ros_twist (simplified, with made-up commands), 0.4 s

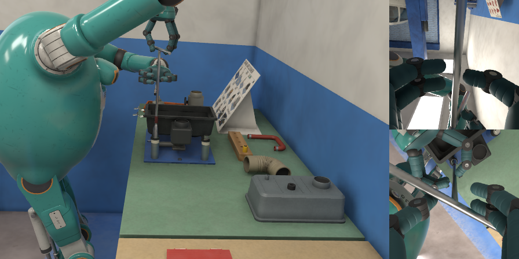R 319 -95 389, 0 0 -100, 68 -73 0, 40, tips 0 -29 145, 12 28 147, -12 28 147. L 311 -102 288, -29 -96 1, 96 -29 0, 18, tips 0 18 129, 12 -17 130, -12 -17 131. Base. Camera -34 -1387 572, 34 89 -32, 94 -33 7

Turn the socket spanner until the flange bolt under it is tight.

right_twist: {linear: {x: 0.004, y: -0.013, z: 0.000}, angular: {x: 0.01, y: 0.00, z: -2.25}}
right_gripper: {position: 0.040}
right_thumb: {thumb_x: 0.000, thumb_y: 0.000, thumb_z: 0.000}
right_index: {index_x: 0.000, index_y: 0.000, index_z: 0.000}
right_middle: {middle_x: 0.000, middle_y: 0.000, middle_z: 0.000}
left_twist: {linear: {x: 0.000, y: 0.000, z: 0.000}, angular: {x: 0.00, y: 0.00, z: 0.00}}
left_gripper: {position: 0.017}
left_thumb: {thumb_x: 0.000, thumb_y: 0.000, thumb_z: 0.000}
left_index: {index_x: 0.000, index_y: 0.000, index_z: 0.000}
left_middle: {middle_x: 0.000, middle_y: 0.000, middle_z: 0.000}
cmd_vel: {linear: {x: 0.000, y: 0.000}, angular: {z: 0.000}}
